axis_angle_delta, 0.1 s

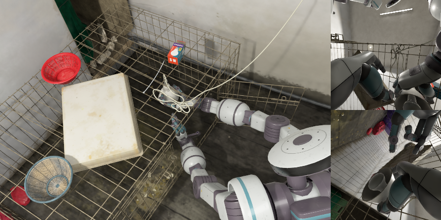R 1009 360 472, 78 53 33, -57 82 2, 84, tips 21 7 153, 30 116 154, 5 106 154. L 868 366 405, 71 27 65, 70 -13 -70, 46, tips 22 -12 154, 22 -102 155, 8 -55 93. Camera -93 420 1975, 55 -1 -84, -18 -98 -11

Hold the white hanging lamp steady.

right position: -0.7 0.1 0.0; rotation: 0.18 0.77 0.61 4.9; gripper: 7.0; thumb: 0.1 1.5 0.0; index: 0.0 -1.1 0.1; middle: 0.0 -0.2 -0.1
left position: 0.0 0.0 0.0; thumb: 0.0 0.0 0.0; index: 0.0 0.0 0.0; middle: 0.1 0.0 0.0
